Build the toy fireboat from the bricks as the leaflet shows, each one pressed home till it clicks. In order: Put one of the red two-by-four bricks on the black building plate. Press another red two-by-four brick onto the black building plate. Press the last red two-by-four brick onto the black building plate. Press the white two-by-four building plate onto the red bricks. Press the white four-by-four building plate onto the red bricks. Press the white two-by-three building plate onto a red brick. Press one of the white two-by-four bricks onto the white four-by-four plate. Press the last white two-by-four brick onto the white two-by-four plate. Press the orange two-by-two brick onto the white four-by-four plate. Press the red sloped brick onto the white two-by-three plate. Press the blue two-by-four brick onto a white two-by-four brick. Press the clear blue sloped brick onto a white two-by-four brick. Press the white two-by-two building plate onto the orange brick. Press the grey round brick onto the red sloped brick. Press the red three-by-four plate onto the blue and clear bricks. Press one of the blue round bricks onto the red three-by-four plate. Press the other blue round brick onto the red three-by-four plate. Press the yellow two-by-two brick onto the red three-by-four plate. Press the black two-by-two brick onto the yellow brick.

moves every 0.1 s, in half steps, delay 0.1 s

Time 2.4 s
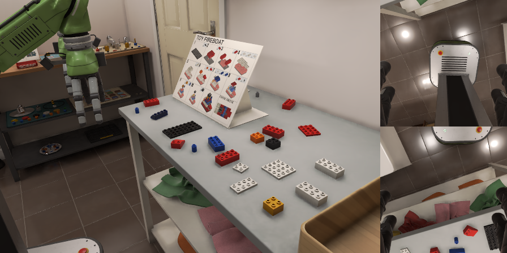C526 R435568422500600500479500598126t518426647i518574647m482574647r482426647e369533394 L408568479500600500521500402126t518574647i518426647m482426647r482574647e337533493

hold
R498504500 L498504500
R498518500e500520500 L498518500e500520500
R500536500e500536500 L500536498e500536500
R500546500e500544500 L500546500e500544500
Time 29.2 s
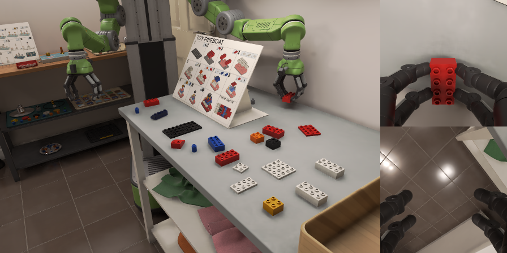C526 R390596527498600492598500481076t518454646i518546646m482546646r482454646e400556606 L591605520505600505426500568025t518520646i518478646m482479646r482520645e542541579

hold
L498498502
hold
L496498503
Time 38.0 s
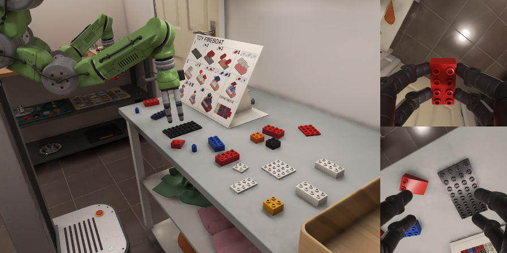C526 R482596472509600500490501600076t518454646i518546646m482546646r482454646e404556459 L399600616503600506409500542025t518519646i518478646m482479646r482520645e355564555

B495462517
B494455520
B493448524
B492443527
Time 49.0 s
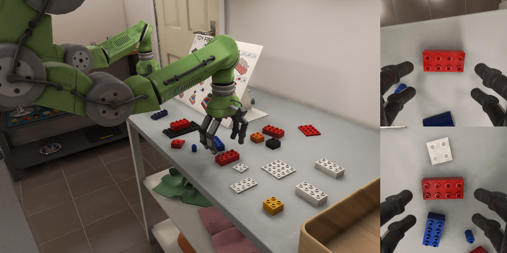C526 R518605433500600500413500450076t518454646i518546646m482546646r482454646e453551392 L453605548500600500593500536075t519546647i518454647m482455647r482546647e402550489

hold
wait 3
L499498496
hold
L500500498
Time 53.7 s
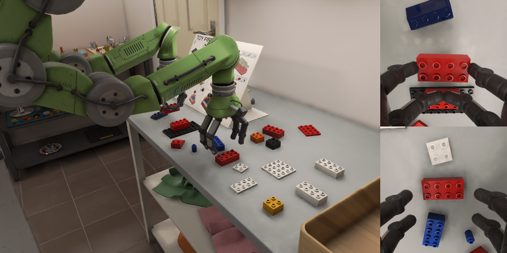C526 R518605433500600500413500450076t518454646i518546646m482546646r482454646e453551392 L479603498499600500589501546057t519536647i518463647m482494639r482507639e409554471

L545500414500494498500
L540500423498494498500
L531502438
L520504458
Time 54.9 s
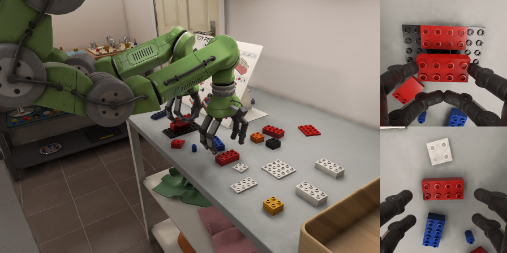C526 R518605433500600500413500450076t518454646i518546646m482546646r482454646e453551392 L491604476500600500586500551057t519536647i518463647m482494639r482507639e416554463

L496518501
L496526501
L496524503
L496514503
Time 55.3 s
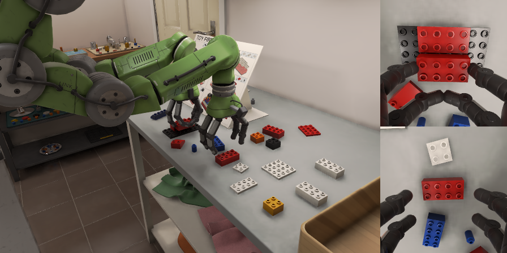C526 R518605433500600500413500450076t518454646i518546646m482546646r482454646e453551392 L491608476500600500587500550057t519536647i518463647m482494639r482507639e416556463

L496506501
L496502501
L496502501
L496502501
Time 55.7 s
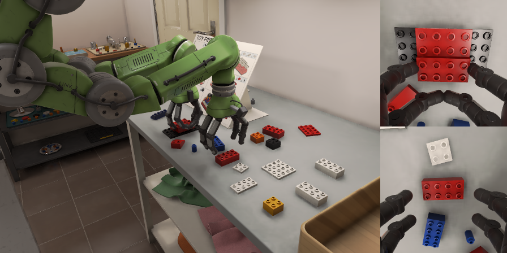C526 R518605433500600500413500450076t518454646i518546646m482546646r482454646e453551392 L491610477500600500587500550057t519536647i518463647m482494639r482507639e415557464

L498504500
L498504500
hold
hold
L498508500
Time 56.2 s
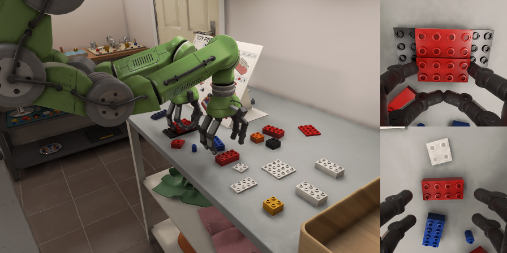C526 R518605433500600500413500450076t518454646i518546646m482546646r482454646e453551392 L491611477500600500587500550057t519535647i518463647m482494639r482507639e415557464

L498512498
L496516499
L494522499
L494526499t500475493i500538489m500503499r500497499
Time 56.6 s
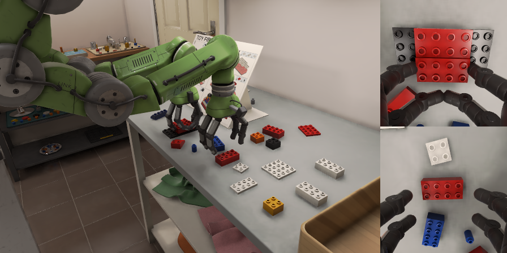C526 R518605433500600500413500450076t518454646i518546646m482546646r482454646e454551392 L491611477501600500586499550056t519535647i518462646m482494639r482507639e415557464

L491530497
L491534497
L489532498
L489532498
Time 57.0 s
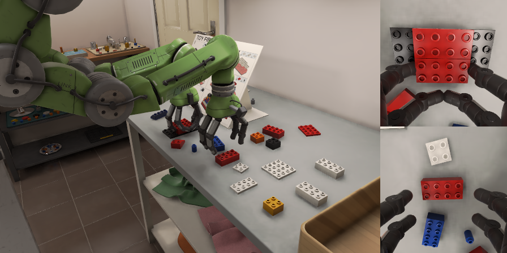C526 R518605433500600500413500450076t518454646i518546646m482546646r482454646e454551392 L491612477501600501587499550056t519535646i518462646m482494640r482507640e415558463

hold
Lt500473493i500539489m500505498r500495498
hold
R500502502 Lt500479495i500531493m500504498
R499512506500498500500 L492524499t500493499i500511499m500501499r500499499
R498522511 L494516499t500501500i500500501m500499500r500501500
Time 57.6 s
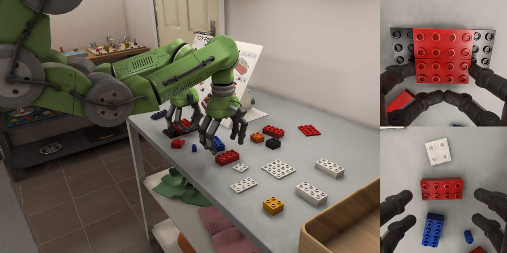C526 R518605433500600500413500450076t518454646i518546646m482546646r482454646e454552392 L491613477501600501587499550057t519535646i518462645m482494640r482507640e415558463

R497526507 L496508501t500501500i500499501m500498500r500502500
R498526502 L498502500t500501500i500498501m500498500r500502500
R498522500 L498498500t500502500i500498501m500497500r500503500
R498516500t500503500i500497500m500497500r500503500 L498496498t500506500i500495501m500491502r500509502
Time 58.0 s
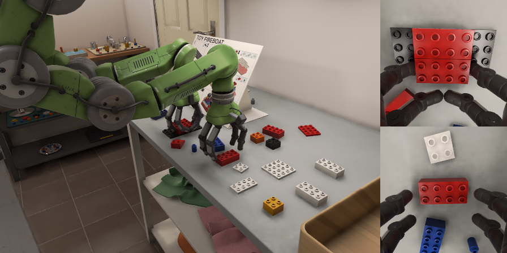C526 R518611434500600500414500449076t518454646i518546646m482546646r482454646e453554392 L491613477500600500587500550061t519537646i518460645m482492640r482509640e416558463

R498510498t500509500i500491500m500491500r500509500 L498494498t500511500i500489500m500476505r500524505
R498506498t500512500i500487500m500487500r500513500 Lt500512501i500487501m500467506r500532506
Rt500512500i500488500m500488500r500512500 L498494500t500507500i500492500m500471504r500528504
Rt500504500i500497500m500488500r500512500 L498488500t500501501i500498501m500482502r500518502
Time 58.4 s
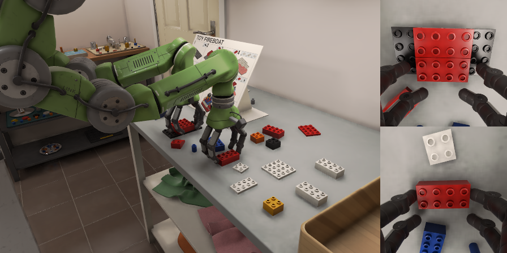C526 R518614434500600500414500449060t518462647i518538646m482537646r482463646e453555392 L491612476500600500587500550084t519549647i518448646m482466646r482534646e415557463

Rt500509498i500487498m500490498r500510498 L498474500t500498500i500503500
Rt500518496i500472494m500479494r500521494 L494462503500498500500t500497500i500504500m500496500
Rt500527493i500460488m500471489r500529489 L477468524500492500500i500505500
Rt500526493i500461488m500477491r500523491 L457480549500484500500r500501500
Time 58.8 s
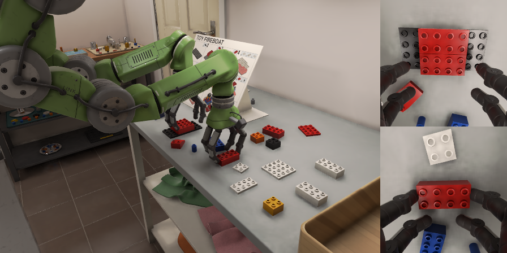C526 R518614434500600500414500449058t518464646i518538646m482519643r482481643e453555392 L491606477501600500586500551081t519548647i518450647m482454647r482546647e415556464

Rt500531491i500457486m500483494r500517494 L446486565500480500500
Rm500493498r500507498 L441488572500476502500
R496492501m500493498r500507498 L439488573500476502500
R498482500 L439488575500476502500
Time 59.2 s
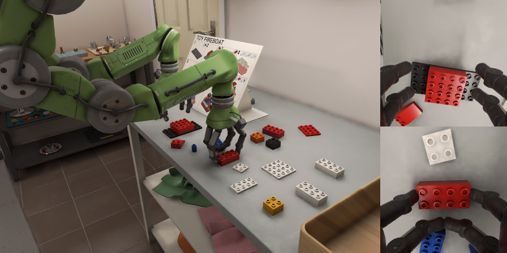C526 R518614434500600500414500449057t518464646i518537646m482506639r482494639e453555392 L479603492501600500577500564078t519547646i518453647m482453646r482546647e408557467

R498468500t500529491i500459486m500494497r500506497 L439490575500476502500
R498460498 L439492573500476502500
R498462498t500528492i500460487m500495498r500505498 L437494573500476502500
R500470500t500527492i500461487m500496498r500504498 L439494575500476502500
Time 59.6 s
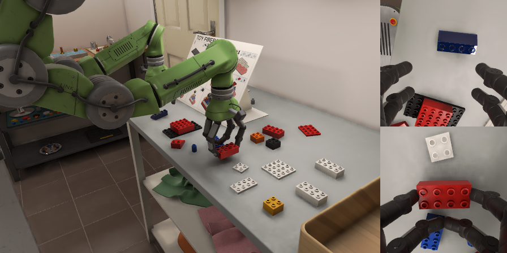C526 R518607434500600501414500449057t518465646i518537647m482506639r482494639e453553392 L466601508500600499564500577078t519547646i518453647m482453646r482547647e401557471

R500484500t500527493i500461488 L442494570502478502500
L449496561502480500500
Ri500462488 L461498547500484500500
L471498533500488502500
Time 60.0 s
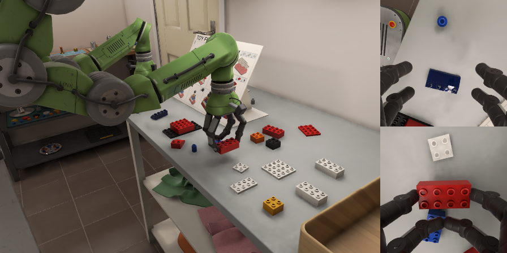C526 R518604434500600500414500449057t518465646i518537647m482506640r482494640e454551393 L454600523501600499550500587078t519547646i518453647m482453646r482547647e397557475

R498498498 L484498517
hold
hold
hold
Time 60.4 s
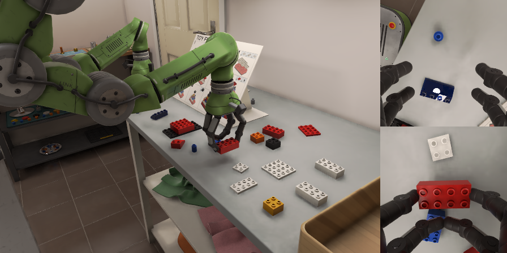C526 R518604434500600500414500449057t518465647i518538647m482506639r482494640e454551393 L452600527500600499547501588078t519547646i518453647m482453646r482547647e396556477

R485500510500486500500
R470498525500472500500
R455496537500460500500
R448496543500452500500
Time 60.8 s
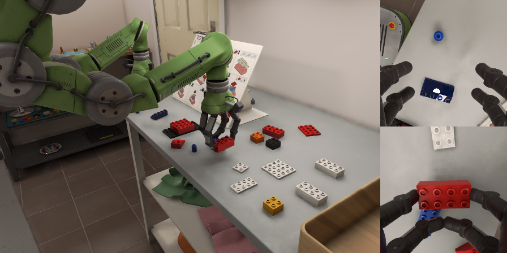C526 R514604438500600500422500438057t518465647i518538647m482506639r482494640e452551393 L452600526500600500547501588078t519547646i518453647m482453646r482547647e396556477

R444498545500450500500e488512502 Le498494498
R445498547500448500500e493510505 Le500496500
R445498547500448502500t500526493m500497499r500503499
R446500545500448502500
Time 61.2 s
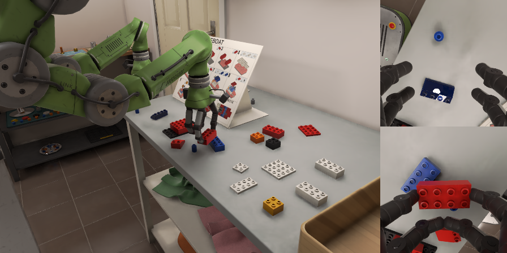C526 R502603449500600499452499412057t518465647i518538647m482506640r482494640e450552393 L452600526500600500547501588078t519547646i518453647m482453646r482547647e396556477

R446500545502448502500
R444498545502450502500
R445498547502450500500e498506514
R445498547502448500500e499508518
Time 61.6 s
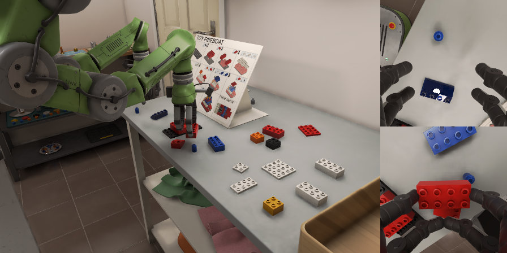C526 R490603459500600499489499401057t518464646i518537647m482506640r482494640e449551395 L452600526500600500547500588078t519547646i518453647m482453646r482547647e396556477

R444498545500448502500
R446498545500450502500
R450500542502452502500
R455502537502456500500
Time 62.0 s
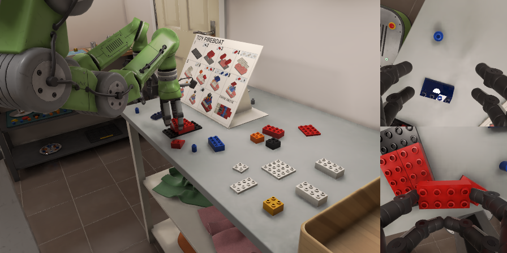C526 R478603470500600499529499404057t518464646i518537647m482506640r482494640e448551399 L452600527500600500547500588078t519547646i518453647m482453646r482547647e396556477

R464502528500466500500
R475502520500478502500
R487502510502488502500
R496500501
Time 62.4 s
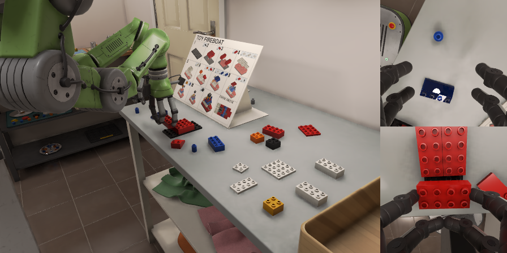C526 R472604476500600499550499413057t518464646i518537647m482506640r482494640e448550403 L452600527500600500547500588078t519547646i518453647m482453646r482547647e396556477

hold
hold
hold
hold
R500500498
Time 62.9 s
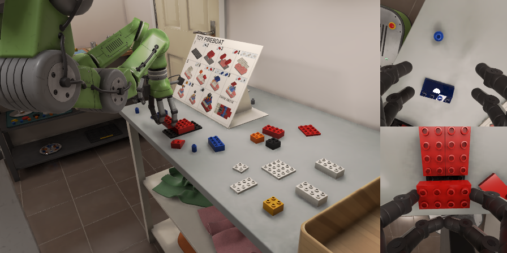C526 R472604476500600500550500414057t518464646i518537647m482506640r482494640e448551403 L452600527500600500547501588078t519547646i518453647m482453646r482547647e396556477

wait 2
R501502496
R501508494
R501520496
R502528498
